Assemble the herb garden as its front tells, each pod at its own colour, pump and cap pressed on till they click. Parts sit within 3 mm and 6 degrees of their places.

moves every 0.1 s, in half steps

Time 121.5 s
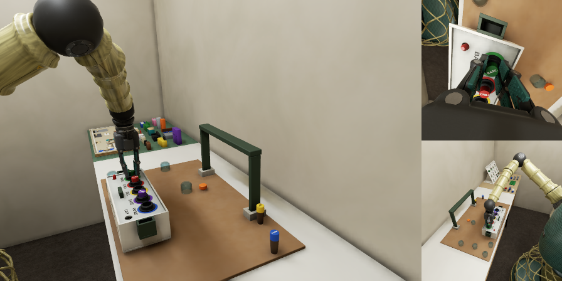C517 R423597488501600500591499540034e436482385

hold
hold
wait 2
R500476500
R503452497500500500513
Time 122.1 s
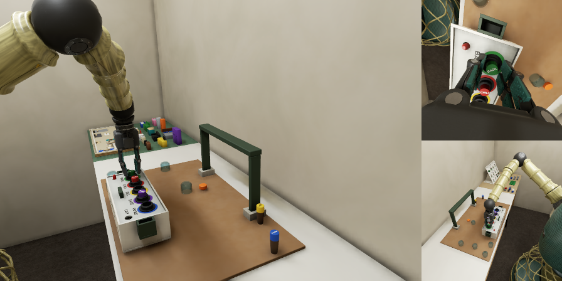C517 R423594488501600500591499540034e436481384

R517438487e487478462
R536440472e489488448
R563466455e496502436
R579492445e499514432
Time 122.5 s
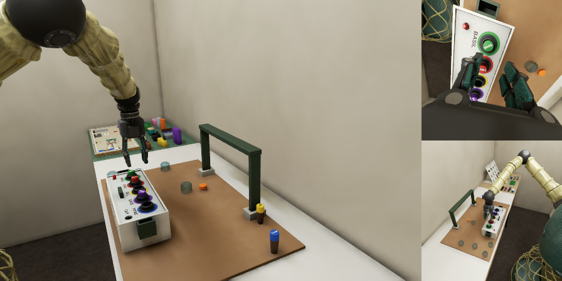C517 R433584481501600500591499541046e433478373

R585508439e501526433
R585510439e499526437
R583510438e498522441
R583508438e499524445
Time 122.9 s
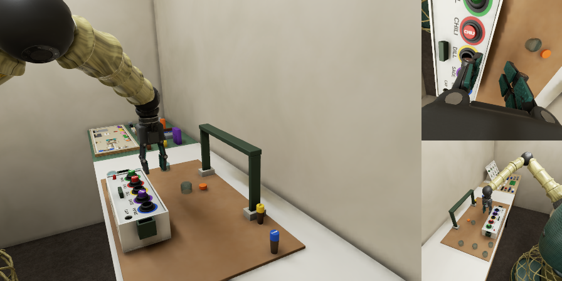C517 R451587468500600500591499541047e433483359

R585508439e498526449
R585510439e496524455
R584508441499500497500e496524459
R584506441e497522463
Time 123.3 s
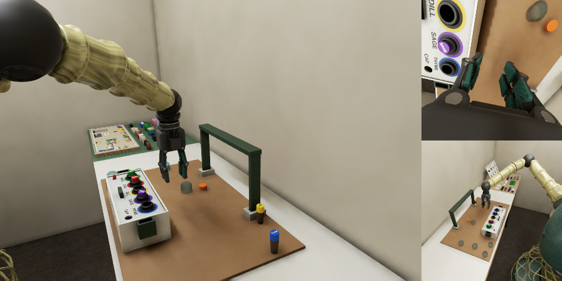C517 R470588454501600500591499541047e433489349

R583506438e497522465
R582508440e497522470
R585510439e499522477
R585510439e500520481
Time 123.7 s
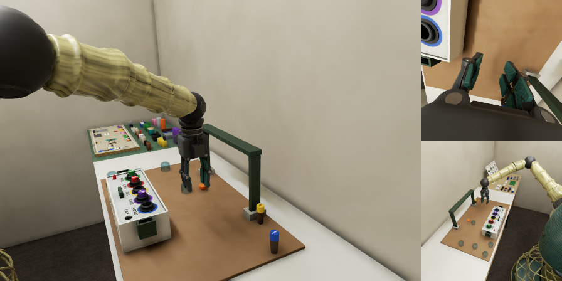C517 R488590441501600500591499541046e432494342

R585508439e501522484
R582506440e502520488
R582506440e504520493
R584508441e507522498
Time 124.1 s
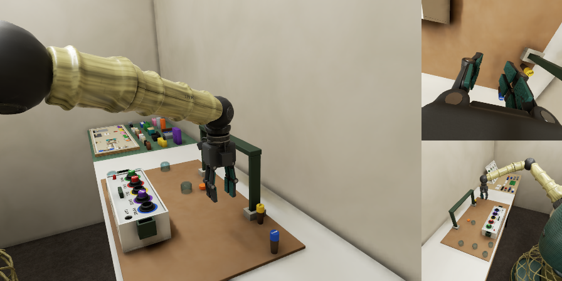C517 R506592427501600500591499541047e433499339

R584508441e508524501
R584508441498500499500e508522507
R582508440e511520512
R582508442e512522514
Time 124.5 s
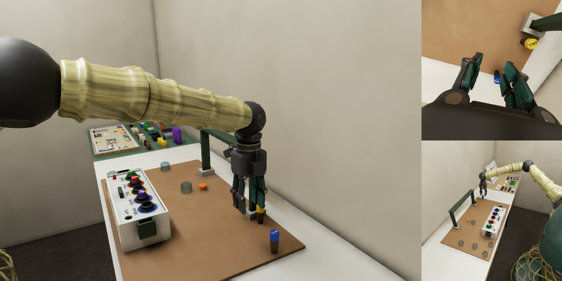C517 R525594414500600500591500541047e435504340

R577510445e513524517
R568514453
R545524470
R523530488
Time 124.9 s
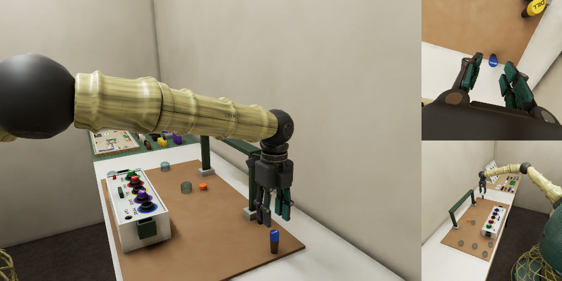C517 R537599404501600500591500541046e437509344

R505520497
hold
hold
R499498502
